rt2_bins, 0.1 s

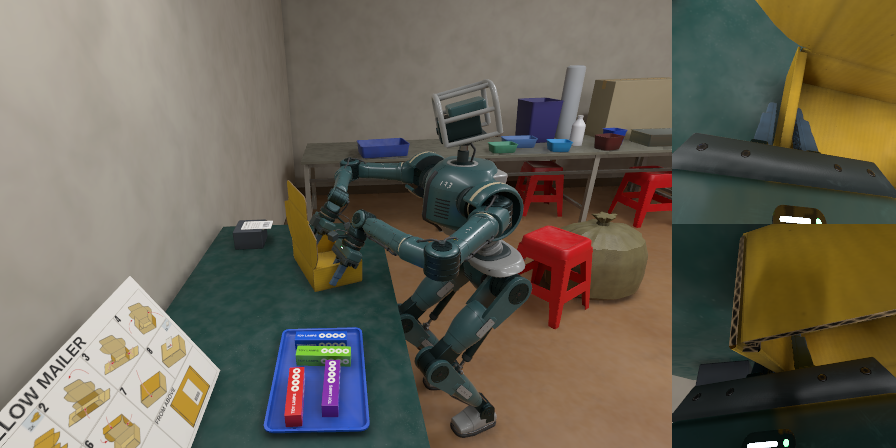R 550 -116 34, 56 6 -83, -10 99 0, 20. L 528 123 30, 53 6 -84, 10 -100 0, 22. Base. Camera 765 1159 672, -22 -89 -39, -97 26 -4

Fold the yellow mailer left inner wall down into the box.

0 127 128 134 128 128 128 186 128 128 134 128 128 128 186 128 128 128
